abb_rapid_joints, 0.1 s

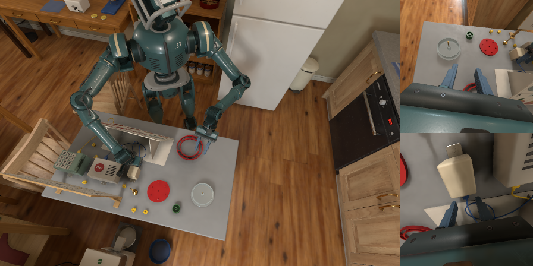R joints 84 42 -119 73 -73 64 53, 478 -295 59, -19 9 -98, -48 -88 1, 43. L joints 54 34 -60 99 -130 59 16, 567 60 215, 53 -46 -72, -65 -76 0, 40. Torso joints 488. Base. Camera 951 -93 1151, -45 17 -88, 28 96 4
T_ROB_R: MoveAbsJ [83.5,42.1,-119.1,72.5,-72.8,64.0,53.2], vmax, fine, tool0;
T_ROB_R: g_MoveTo 42.6;
T_ROB_L: MoveAbsJ [53.8,33.6,-59.7,99.3,-129.6,58.8,15.9], vmax, fine, tool0;
T_ROB_L: g_MoveTo 39.6;
Set_torso [487.8];
Set_base [0.0,0.0,0.0];

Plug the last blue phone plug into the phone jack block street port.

T_ROB_R: MoveAbsJ [89.6,45.7,-120.4,79.4,-74.9,64.7,55.2], vmax, fine, tool0;
T_ROB_R: g_MoveTo 49.9;
T_ROB_L: MoveAbsJ [53.2,33.6,-59.9,99.0,-130.0,58.2,15.7], vmax, fine, tool0;
Set_torso [493.2];
Set_base [0.1,0.0,0.0];
